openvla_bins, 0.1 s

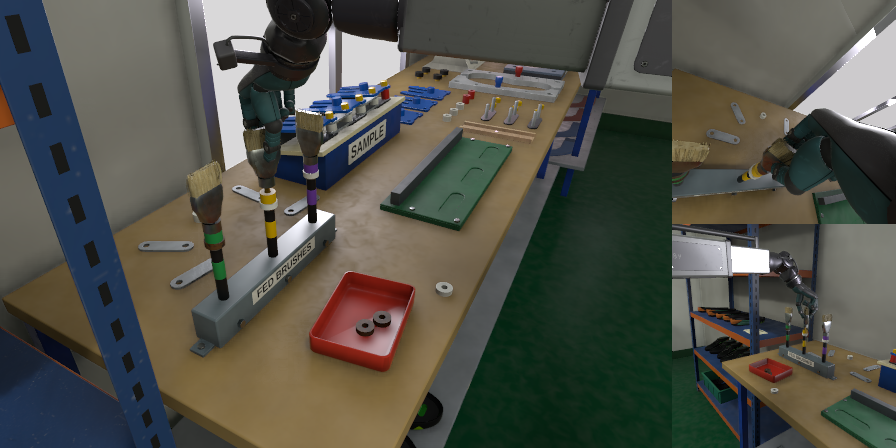R -96 -101 643, 0 85 53, -50 -46 73, 11, tips 15 34 122, 23 61 123, 7 60 123, -8 29 65, -17 31 57. Camera 480, 0 -85 -53

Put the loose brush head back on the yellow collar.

128 129 129 128 128 128 0 128 128 128 128 128 128 128 128 128 128 128 128 128 128 128
